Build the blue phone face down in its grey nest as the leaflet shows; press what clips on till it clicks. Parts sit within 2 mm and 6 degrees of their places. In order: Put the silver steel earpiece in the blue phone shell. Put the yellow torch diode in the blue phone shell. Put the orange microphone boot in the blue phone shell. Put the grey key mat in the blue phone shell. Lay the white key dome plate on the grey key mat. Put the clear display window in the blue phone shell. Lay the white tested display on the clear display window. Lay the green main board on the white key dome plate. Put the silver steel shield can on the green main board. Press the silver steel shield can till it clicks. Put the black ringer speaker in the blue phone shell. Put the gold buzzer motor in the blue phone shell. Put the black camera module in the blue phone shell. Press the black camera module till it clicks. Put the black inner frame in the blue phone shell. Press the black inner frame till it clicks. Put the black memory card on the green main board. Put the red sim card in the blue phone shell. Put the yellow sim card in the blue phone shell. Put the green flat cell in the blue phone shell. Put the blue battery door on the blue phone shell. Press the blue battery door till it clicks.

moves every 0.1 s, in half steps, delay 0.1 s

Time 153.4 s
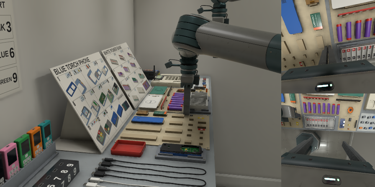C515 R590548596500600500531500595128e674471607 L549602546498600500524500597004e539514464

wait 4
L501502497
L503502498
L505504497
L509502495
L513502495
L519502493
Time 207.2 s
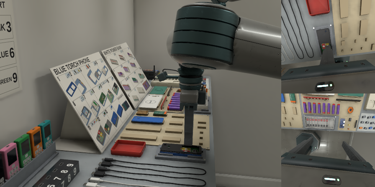C515 R590548596500600500531500595128e675471607 L536595459500600500522500597000e528509376

L482478609500500500539e480486609
L480484625e482488624
L479488632e486494631
L479490635e491500632
L479492635e496506629
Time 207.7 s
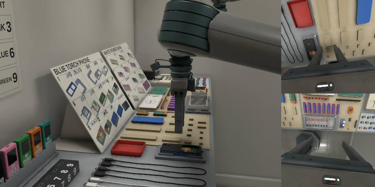C515 R590548597500600500531500595128e675471607 L532592482500600499522501597048e524506397

L478494633e502510628
L478498633e508516629
L478500633e514518628
L477502636
L479502635503498501500
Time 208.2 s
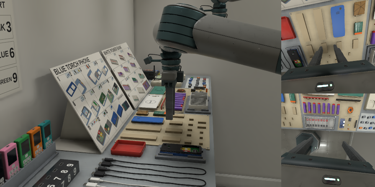C515 R590548597500600500531500595128e675471607 L527591510500600499522501597048e525508424

L478506633
L478508633
L477512629
L481518608
L485522582
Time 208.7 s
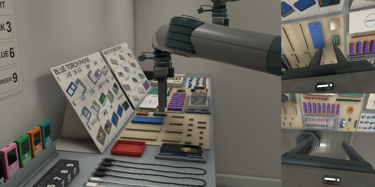C515 R590548597500600500531500595128e675471607 L522593538501600499521501598048e532514451

L491524549
L494522522
L497516506
hold
hold
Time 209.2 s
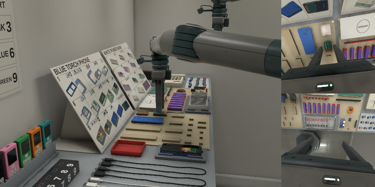C515 R590548596500600500531500595128e675471607 L521598546501600500521500598048e537520463

hold
hold
hold
L502504496
L503508498
L503510498
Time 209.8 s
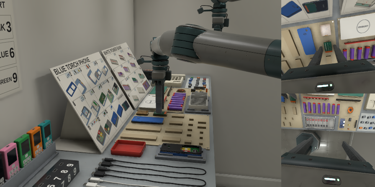C515 R590548597500600500531500595128e675471607 L521598547500600500521500598048e537520463

L502510499500500500492
L501508497
L501506497
hold
hold
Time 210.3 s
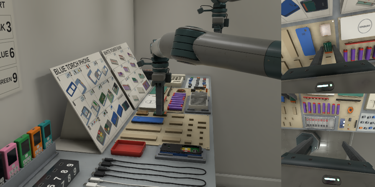C515 R590548597500600500531500595128e675471607 L521600547500600500521500598040e537522463

L502498499501500502491
hold
hold
L502498496500500500500
hold
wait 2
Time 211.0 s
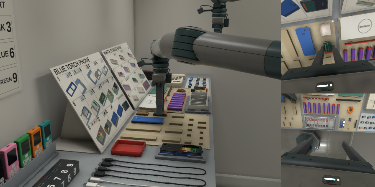C515 R590548597500600500531500595128e675471607 L521600547500600500521500598033e537522463

L501494497
L501488497
L501480497
L503472494
L506468471
L510464446
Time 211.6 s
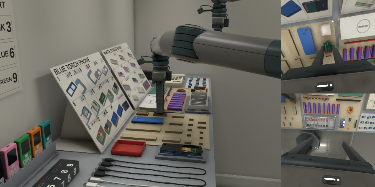C515 R590548597500600500531500595128e675471607 L521598546500600500521500598033e537520463

L515468410e461460412
L521472384e455456387
L524478366
L527484359
L528486357
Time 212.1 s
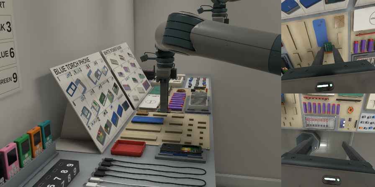C515 R590548596500600500531500595128e675471607 L524592527499600500521500598033e530512445

L528490357
L526490358
L526494358e488482371
L528496357e495484371
L527496355e501486370
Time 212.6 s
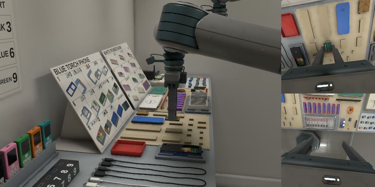C515 R590548597500600500531500595128e675471607 L529591498499600501521499598033e524507417

L527500355
L526502358
L526504358
L527508362
L521514381e524512389
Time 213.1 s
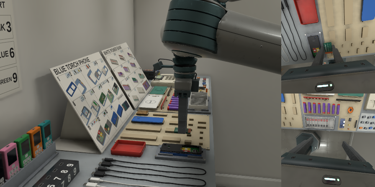C515 R590548597500600500531500595128e675471607 L534591470499600501521499598033e526506389

L518520407
L513524442
L506524471
L503522489
L502516496
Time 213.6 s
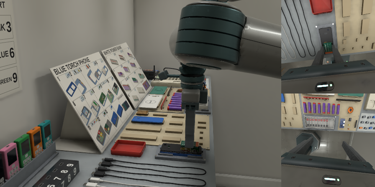C515 R590548596500600500531500595128e675471607 L537595455500600500521500598033e529509372

hold
hold
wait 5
L502502499
L502504499
L501506497
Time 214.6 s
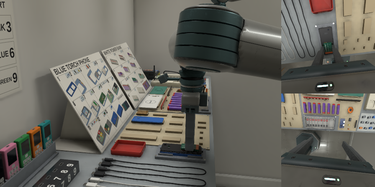C515 R590548596500600500531500595128e675471607 L537597455500600500521500598033e529510373

L502498499
L501498497
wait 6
L502500499
hold
L503502501
L501502502500498500500
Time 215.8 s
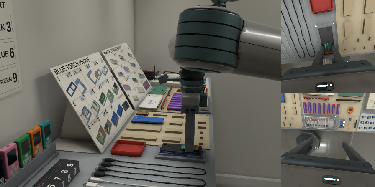C515 R590548596500600500531500595128e675471607 L537597455500600500521500598033e529510373

hold
L499500498
L499500498502502499500
L498500497
L500500496
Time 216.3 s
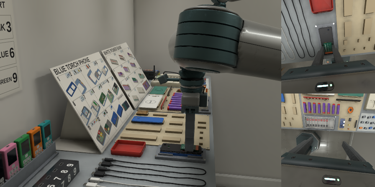C515 R590548596500600500531500595128e675471607 L537597455500600500521500598033e529510373

L501500495500500500500
L504500495500496500500
hold
L505500497500500500500
hold
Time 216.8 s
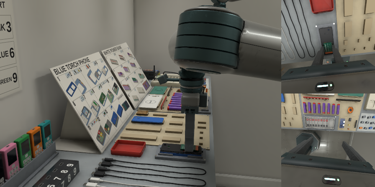C515 R590548597500600500531500595128e675471607 L536597455500600500521500598033e529511372

L504500500500504500500
L504500500500502500500
L504500502500498500500
hold
L499500503
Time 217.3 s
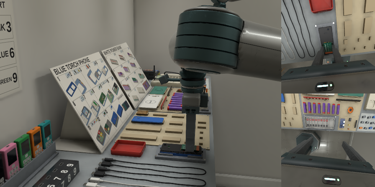C515 R590548596500600500531500595128e675471607 L537598455500600500522500598033e529511373

hold
L499500498
hold
L501500497
L501500497
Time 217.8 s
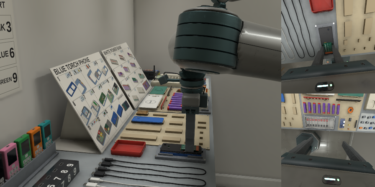C515 R590548596500600500531500595128e675471607 L537598455500600500521500598033e528511373

hold
hold
L502498499500500500505
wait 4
L501496497
L501492497
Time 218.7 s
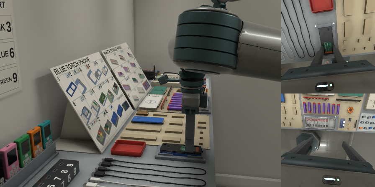C515 R590548597500600500531500595128e675471607 L537598455500600500521500598038e528511373

hold
hold
hold
L501498497500502500475
hold
